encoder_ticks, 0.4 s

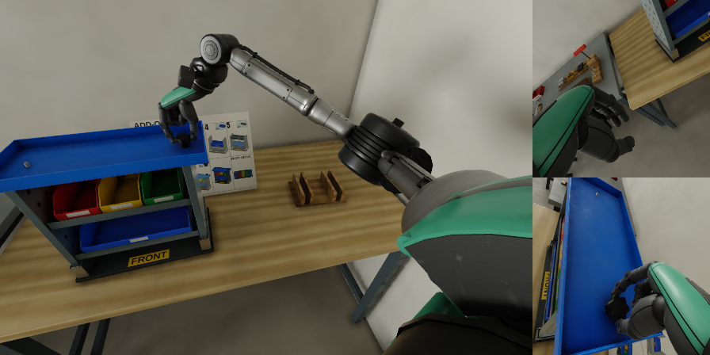R joints 73 38 -51 79 77 -74 -9, 602 -159 354, 2 4 -100, 75 66 4, 14, tips 1 26 124, 26 65 126, 6 45 69, -10 42 62, -22 41 56. L joints -6 57 31 115 69 -86 -5, 404 435 301, -3 1 -100, -98 22 4, 22, tips 15 -28 125, 22 -65 125, 4 -65 125, -13 -65 121, -28 -67 109. Torso joints 365. Base. Head -34 38. Camera 83 -48 634, 64 -44 -63, -56 -83 1
2877,2485,1465,2947,2922,1209,1941,14,1,26,124,26,65,126,6,45,69,-10,42,62,-22,41,56,1977,2701,2404,3354,2832,1069,1987,22,15,-28,125,22,-65,125,4,-65,125,-13,-65,121,-28,-67,109,365,0,0,2048,1664,2480

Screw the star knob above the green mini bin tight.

2877,2486,1465,2948,2921,1209,1943,2,18,39,121,17,53,122,6,45,69,-10,42,62,-22,41,56,1977,2701,2404,3354,2832,1069,1987,21,15,-28,125,22,-65,125,4,-65,125,-13,-65,121,-28,-67,109,365,0,0,2048,1664,2480
